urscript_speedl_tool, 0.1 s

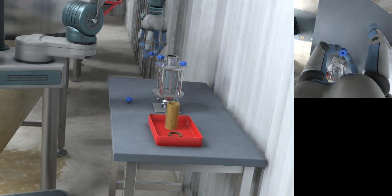R 59 398 1854, 1 100 0, 97 -1 -24, 20, tips 0 -20 157, 98 0 155, 0 19 157, -102 0 153. Camera 577, 3 31 95, 100 -10 0

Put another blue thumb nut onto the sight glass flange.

speedl(in_tool([-0.118, 0.143, -0.124, 0.00, 0.03, 0.37]), a=5)
rq_move(248)
set_thumb([0.000, 0.000, 0.000])
set_index([0.000, 0.000, 0.000])
set_middle([0.000, 0.000, 0.000])
set_ring([0.009, 0.000, 0.009])
